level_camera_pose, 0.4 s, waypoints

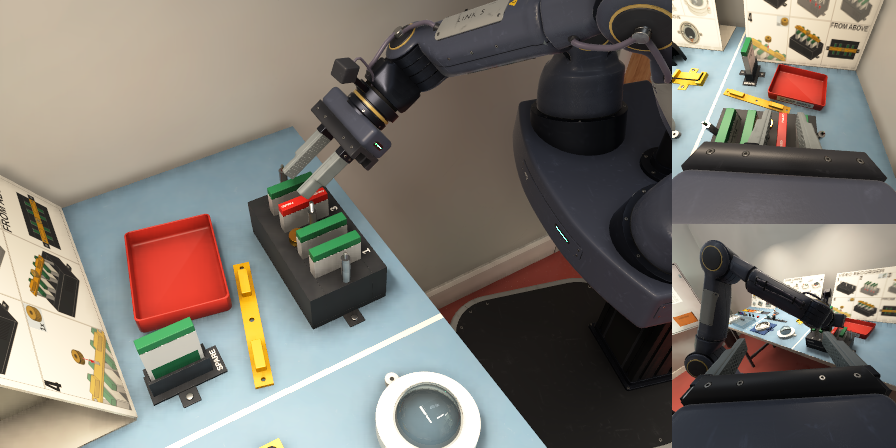R 243 418 875, -35 15 -92, -92 13 38, 110. L -67 605 644, -72 58 -39, -48 0 88, 35. Camera 1603, -2 73 68, 100 3 0
R561604469465515408408513538110 L483651411428558461452500588035

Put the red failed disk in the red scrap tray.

L483652411428558462453500588035
